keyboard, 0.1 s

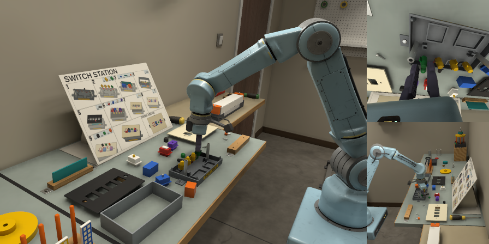R 68 381 809, -1 100 0, -15 0 -99, 18. Camera 437, 2 34 94, 100 -5 0

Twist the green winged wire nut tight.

> d2 w1 i1 q11
